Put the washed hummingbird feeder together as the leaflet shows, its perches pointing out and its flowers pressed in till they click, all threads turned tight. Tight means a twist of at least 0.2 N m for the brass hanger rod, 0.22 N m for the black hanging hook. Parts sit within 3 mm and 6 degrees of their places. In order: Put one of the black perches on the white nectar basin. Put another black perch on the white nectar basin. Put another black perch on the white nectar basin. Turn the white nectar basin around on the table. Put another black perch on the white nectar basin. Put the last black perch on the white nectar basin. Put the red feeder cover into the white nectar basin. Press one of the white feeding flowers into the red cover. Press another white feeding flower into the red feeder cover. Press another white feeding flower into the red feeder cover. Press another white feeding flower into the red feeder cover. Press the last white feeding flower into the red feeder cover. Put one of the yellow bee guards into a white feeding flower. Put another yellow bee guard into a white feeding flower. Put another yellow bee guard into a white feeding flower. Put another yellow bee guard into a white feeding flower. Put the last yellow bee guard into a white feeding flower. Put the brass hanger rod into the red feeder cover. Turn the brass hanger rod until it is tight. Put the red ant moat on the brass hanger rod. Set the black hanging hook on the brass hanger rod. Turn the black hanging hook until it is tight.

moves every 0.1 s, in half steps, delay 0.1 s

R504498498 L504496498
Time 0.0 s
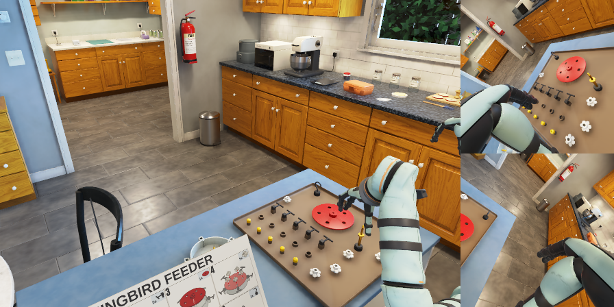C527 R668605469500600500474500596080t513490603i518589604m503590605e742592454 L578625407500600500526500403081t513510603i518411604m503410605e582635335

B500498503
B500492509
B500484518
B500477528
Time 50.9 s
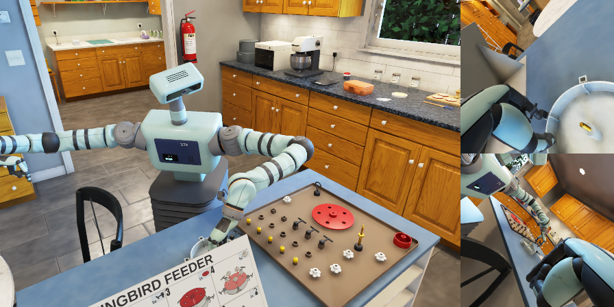C527 R329637478542591493589458485000t518537567i515540605m505537563e316632544 L492668424500600498553501585014t512479604i513442606m506464562e561617493

L508496516502464501500
L508496516500464500500
L510496517500464500500
L510498517500464500500
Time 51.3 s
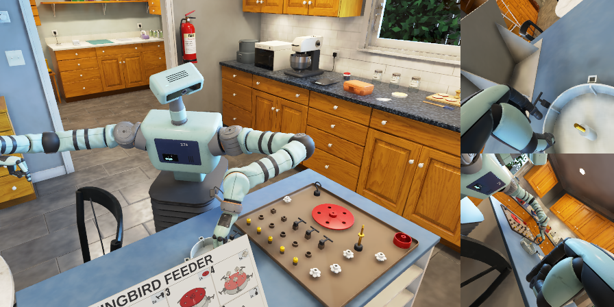C527 R329637478542591493589458484000t518537567i515540605m505537563e316632544 L494668427500600499528501596014t512479604i513442606m506464562e561615494

L510498517500462500500
L510496517502464501500
L510496517502464501500
L510498517500464500500
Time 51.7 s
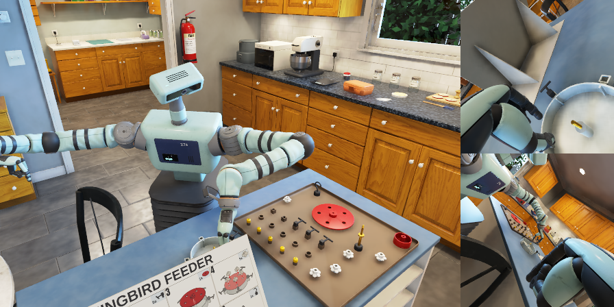C527 R329637478542591493589458485000t518537567i515540605m505537563e316632544 L496668431500600499500501600014t512479604i513442606m506464562e560614493

L507498518500464500500
L508498516500464500500
L508496516501466498500e481486486
L506498512501478498500
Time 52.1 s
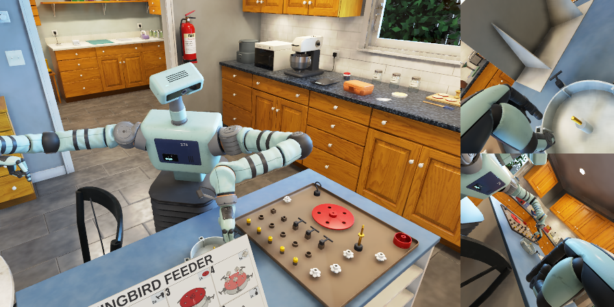C527 R329637478542591493589458484000t518537567i515540605m505537563e316632544 L497668434500600499473501596014t512479604i513442606m506464562e558612491

hold
hold
hold
B498503505
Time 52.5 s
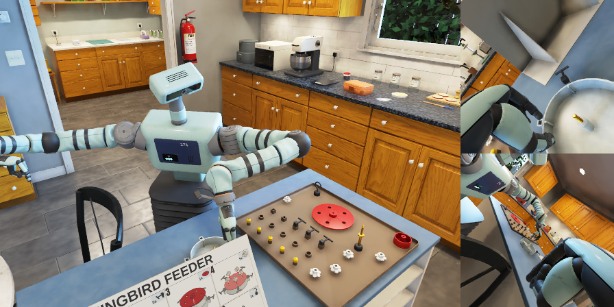C527 R329637478542591493589458485000t518537567i515540605m505537563e316632544 L498668435501600499466501594014t512479604i513442606m506464562e557611490

L502496501 B491511518
B482521535
B475529549
B471534557
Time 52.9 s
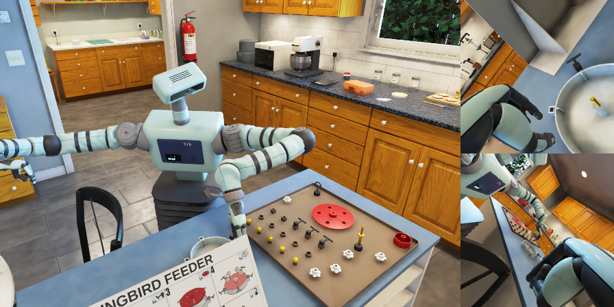C527 R343638472543590496590457491000t518537567i515540605m505537563e329632537 L515668442501600500459501591014t512479604i513442606m506464562e575611507

B470535559
B473532553
B480524540
B489513523
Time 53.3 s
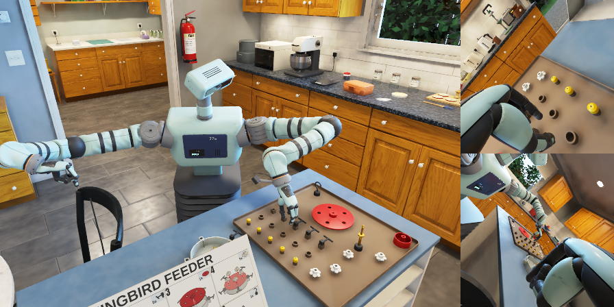C527 R381636468542591503591458507000t518537567i515540605m505537563e352632527 L555668466500600499445501583014t512479604i513442606m506464562e599611536

hold
hold
L496498499500500500500
hold
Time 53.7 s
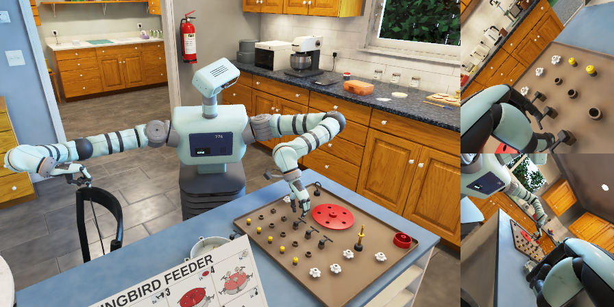C527 R384638466542590504590457509000t518537567i515540605m505537563e354633526 L558668469501600500443501582014t512479604i513442606m506464562e601612538

hold
hold
hold
hold
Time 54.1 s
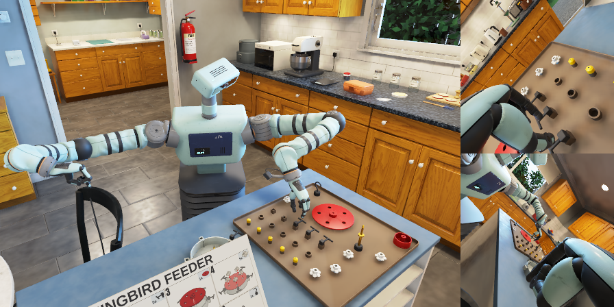C527 R385637467542591504590458509000t518537567i515540605m505537563e354632527 L559668470500600499443501582014t512479604i513442606m506464562e601611538

hold
hold
L502516507
L503536510
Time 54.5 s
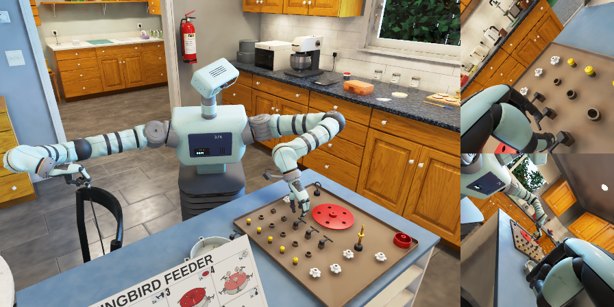C527 R384637466542591504590458509000t518537567i515540605m505537563e354632527 L558668469500600499443501582014t512479604i513442606m506464562e601612538

L502538507502498501500
L502530501
L500524500
L500520503
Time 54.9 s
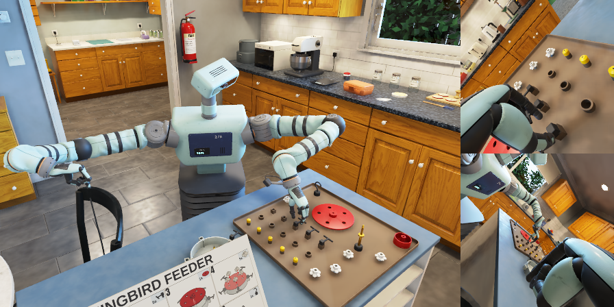C527 R384637466542591504590458509000t518537567i515540605m505537563e354632527 L559677470500600501442500581014t512479604i513442606m506464562e601615537

L502510504
L500502503
hold
hold
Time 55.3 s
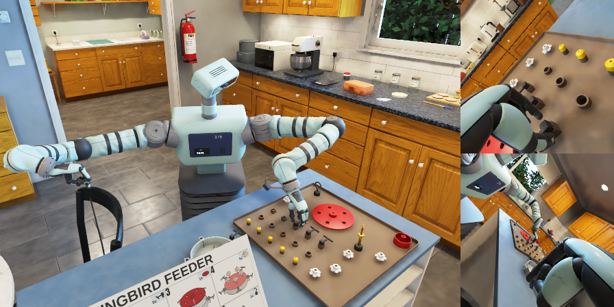C527 R384637466542591504590458509000t518537567i515540605m505537563e354632527 L558679470500600500442500581014t512479604i513442606m506464562e601616537

Lt500498500i500504500
Lt500495500i500506500
Li500507500
Lt500496500i501507500
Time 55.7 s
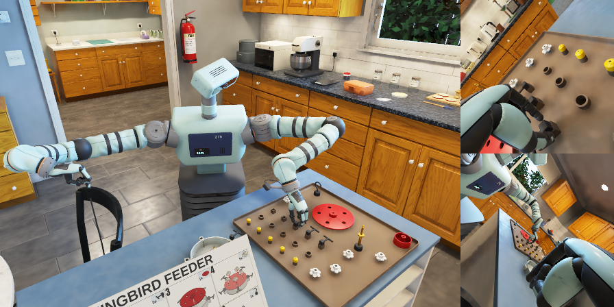C527 R384637466542591504590458509000t518537567i515540605m505537563e354632527 L558679470500600500442500581008t512476604i513447606m506464562e601616537

Lt500496500i501507500
Lt500496500i501507500
Lt501500500
Lt501496499i501506498
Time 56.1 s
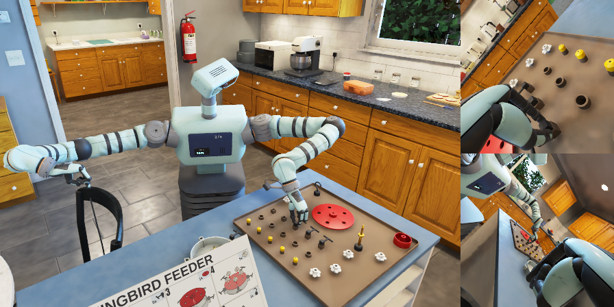C527 R384637466542591504590458509000t518537567i515540605m505537563e354632527 L558679470500600500442500581004t513474605i513452607m506464562e601616537

Lt501491497i502510496m500500498
Lt500489497m500500497
Lt500488497i501510497
Lt501489497i501510496m500500497
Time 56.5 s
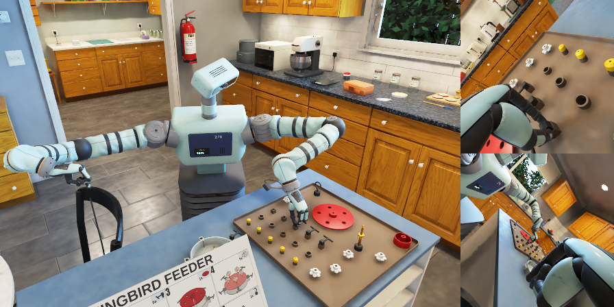C527 R384637466542591504590458509000t518537567i515540605m505537563e354632527 L558679470500600500442500581003t512473604i514453606m506464559e601616537

Lm500500497
Li502511496
Lm500500497
L502494501
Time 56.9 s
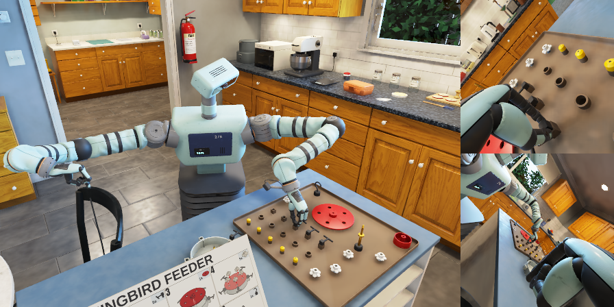C527 R384637466542591504590458509000t518537567i515540605m505537563e354632527 L558679470500600500442500581002t512473604i513453606m506464556e601616537

L502482501
L500470503m500499498
L494462498499506502500
L484460488499514502500
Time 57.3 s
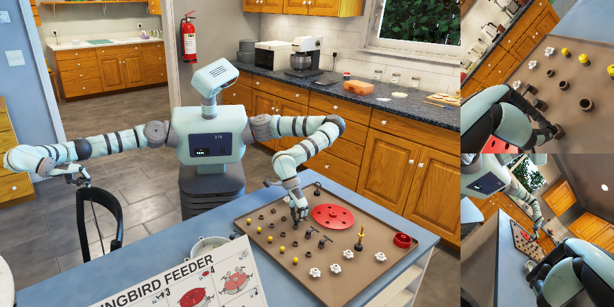C527 R384637466542591504590458509000t518537567i515540605m505537563e354632527 L558674470500600500444500583003t512473604i514453606m506463554e601614538

L466464472500524500500
L446470455498532499500
L438478446498534499500
L436486445500534500500
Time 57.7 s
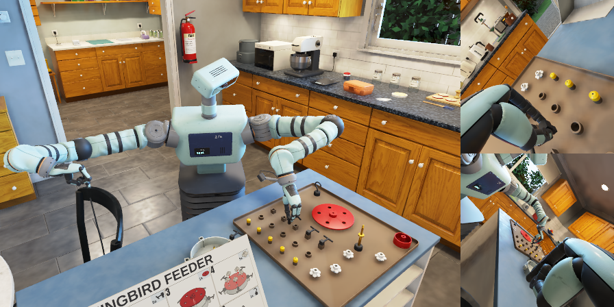C527 R384637466542591504590458509000t518537567i515540605m505537563e354632527 L548668460500600500463500593003t512473604i514453606m506462553e596614530

L433490445499536502500
L433492445499536502500
L435496447497536500500
L433496445497536500500e453518453
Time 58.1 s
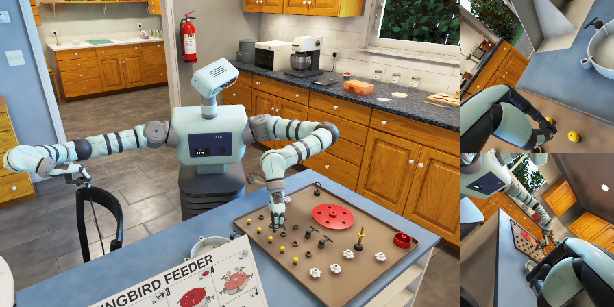C527 R384637466542591504590458509000t518537567i515540605m505537563e354632527 L533667448500600501489499599003t512473604i514453606m506462553e588618519

L433498445499536502500e449516455
L433498445499536502500
L435500447496536502500
L437504448496534502500
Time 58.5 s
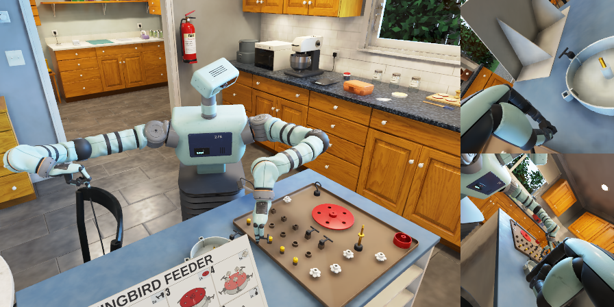C527 R384637466542591504590458509000t518537567i515540605m505537563e354632527 L518667435500600501517499599003t512473604i514453606m506462553e576621510

L444510451499532502500
L454514461499528502500
L476510479497516500500
L495504496
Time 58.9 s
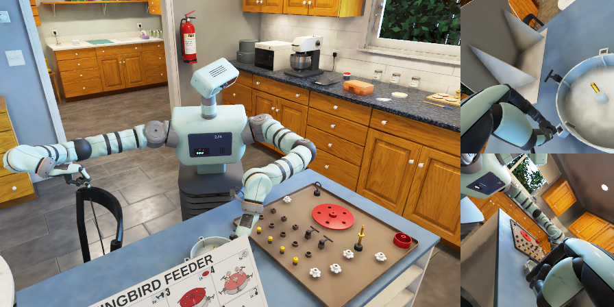C527 R384637466542591504590458509000t518537567i515540605m505537563e354632527 L508669426500600501535499594003t512473604i514453606m506462553e565626504

hold
L502498504
L500498503499500502500
L500500503499498502500
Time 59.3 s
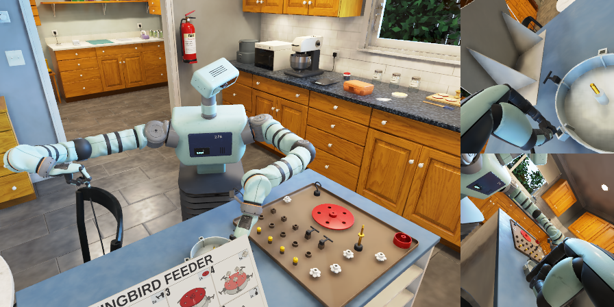C527 R384637466542591504590458509000t518537567i515540605m505537563e354632527 L507670426499600500535500594003t512473604i514453606m506462553e566627504

L502504504
L502504504497496500500
L503504502497496500500
L502504504498496499500
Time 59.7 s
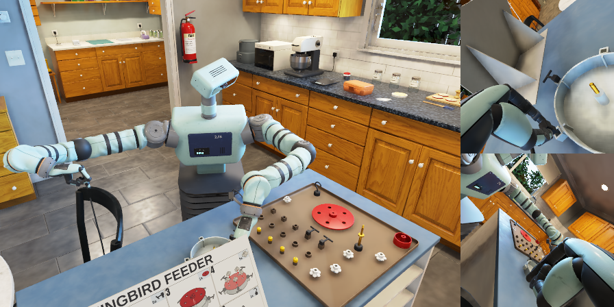C527 R384637466542591504590458509000t518537567i515540605m505537563e354632527 L508671426499600499533501594003t512473604i514453606m506462553e566627504

L502506504498496499500
L500504503
L502504501
L503504502
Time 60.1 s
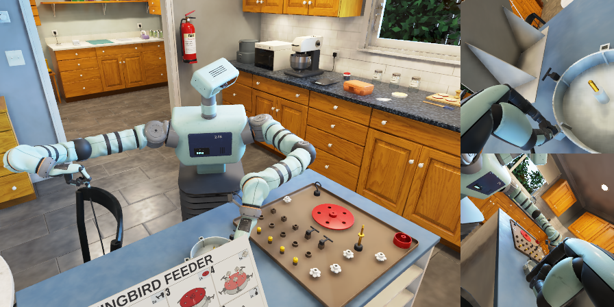C527 R384637466542591504590458509000t518537567i515540605m505537563e354632527 L508673426500600498531502595003t512473604i514453606m506462553e566628504

L502504504
L502504504
L500504503
L500506503
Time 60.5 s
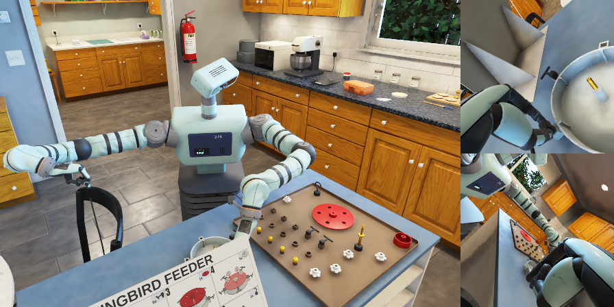C527 R384637466542591504590458509000t518537567i515540605m505537563e354632527 L508675426500600498531502595003t512473604i514453606m506462553e566629504

L503508502
L503508502
L500506503
L500504503
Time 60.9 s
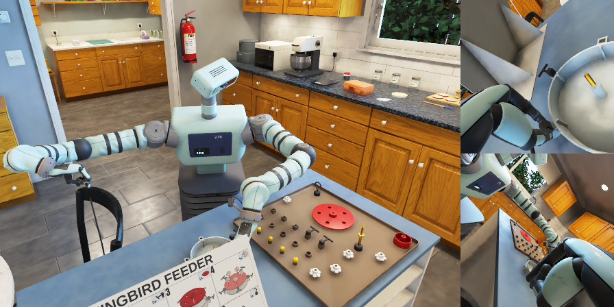C527 R384637466542591504590458509000t518537567i515540605m505537563e354632527 L508677426500600498531502595003t512473604i514453606m506462553e566630504

hold
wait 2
Lt502495499i501506499
Lt500499500i500500501
L502498504t500501500i500499500
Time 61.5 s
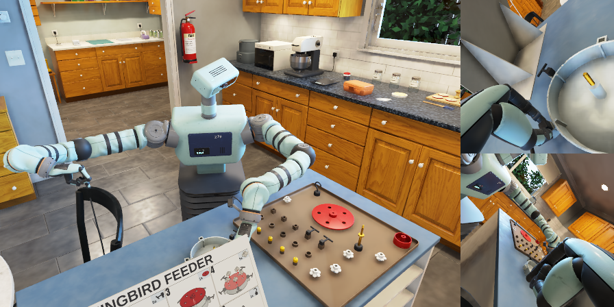C527 R384637466542591504590458509000t518537567i515540605m505537563e354632527 L508677426500600498531502595004t513474605i514452607m506462553e566630504

L500494503t500502500i500499499
L502482501t500502500i500498499
L500470503499498502500t500503500i500497500
L499468504499486502500t500508500i499490500m500500502
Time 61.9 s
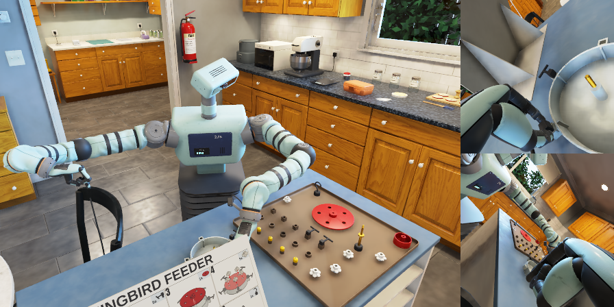C527 R384637466542591504590458509000t518537567i515540605m505537563e354632527 L507674426499600498531502595007t512476605i514449606m506462553e566629504

L497474508500472500500i499490500m500502504
L491480508500466500500t500504500i499492499m500501506
L487484508500464500500m500500505
L484488508500464500500t500499500i500499500m499499505
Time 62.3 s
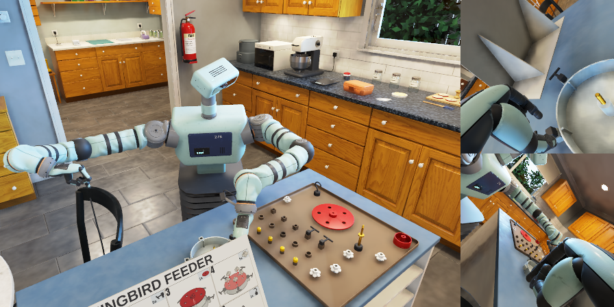C527 R384637466542591504590458509000t518537567i515540605m505537563e354632527 L505670427499600498507502600018t512482605i512440605m506464559e563624503

L483490510503464500500e461482489
L483490510502464501500e458480489
L484490511500464500500m500500501
L483492512500464500500
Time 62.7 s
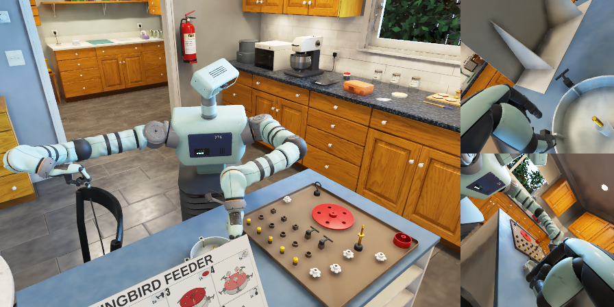C527 R384637466542591504590458509000t518537567i515540605m505537563e354632527 L501669429500600499476501597018t512482605i513439606m505463562e555620501

L482494511500464500500
L483494510500464500500
L483494510500464500500
L483496510501462498500
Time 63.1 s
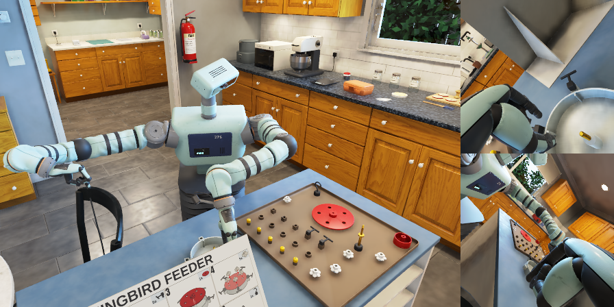C527 R384637466542591504590458509000t518537567i515540605m505537563e354633527 L497668430500600499453501588017t512481605i513439606m505463562e545617500

L483496510500462500500
L483496512500464500500
L483496512500464500500
L482496511500464500500
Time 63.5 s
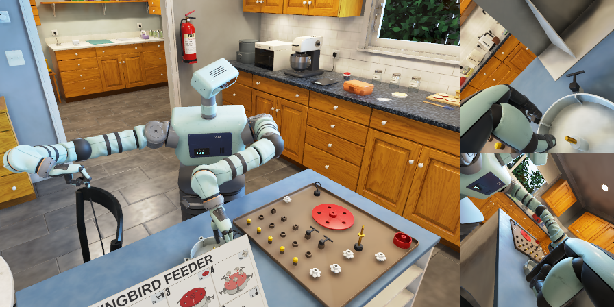C527 R384637466542591504590458509000t518537567i515540605m505537563e354632527 L493668432500600499430500571017t512481605i513439606m505463562e533616499

L482496511500464500500
L484498511500464500500
L486498509500468500500
L491496508500480500500
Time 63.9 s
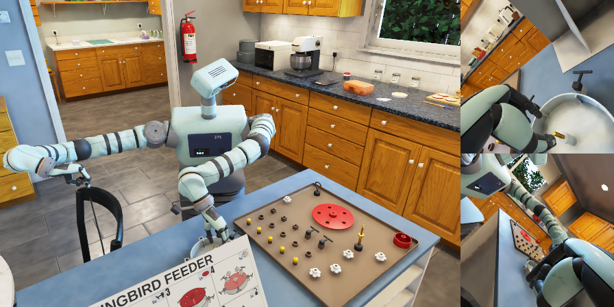C527 R384637466542591504590458509000t518537567i515540605m505537563e354633527 L488668434500600500412500548017t512481605i513439606m505463562e520618501

hold
hold
hold
hold
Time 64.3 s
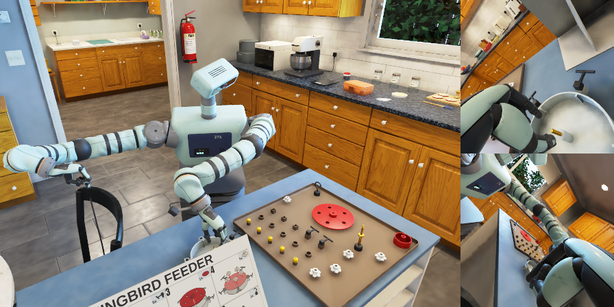C527 R384637466542591504590458509000t518537567i515540605m505537563e354633527 L488668434500600500412500547017t512481605i513439606m505463562e519618501

hold
L504496505
hold
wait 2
L502510507
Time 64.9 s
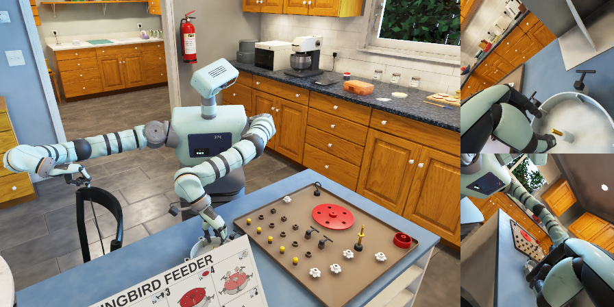C527 R384637466542591504590458509000t518537567i515540605m505537563e354633527 L489668434500600500412500547017t512481605i513439606m505463562e519618501

L502524507
L501526506
L502524504
L502522504
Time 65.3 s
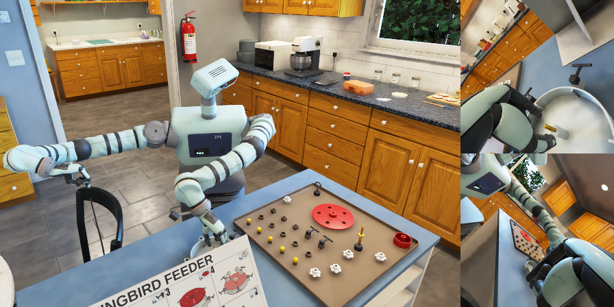C527 R384637466542591504590458509000t518537567i515540605m505537563e354633527 L488674434500600500412500547017t512481605i513439606m505463562e519621500

L502522504
L502522504
L502520504
L502512504
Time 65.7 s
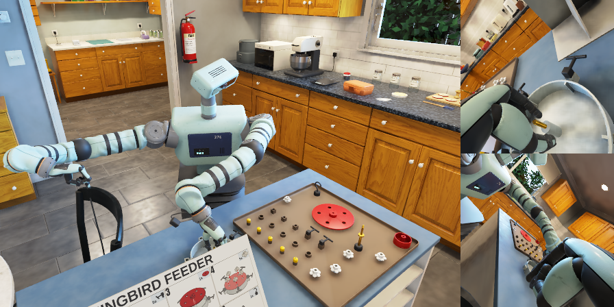C527 R384637466542591504590458509000t518537567i515540605m505537563e354633527 L488679434500600500412500547017t512481605i513439606m505463562e519624500

hold
L504496505
hold
hold
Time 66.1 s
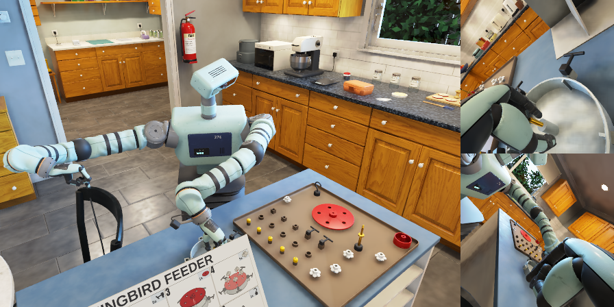C527 R384637466542591504590458509000t518537567i515540605m505537563e354633527 L488680434500600500412500547017t512481605i513439606m505463562e519624500

Lt500496500i500505500
Lt500494500i500507500
Lt500494500i500507500
Lt500495500i500507500
Lt500499500i500507500
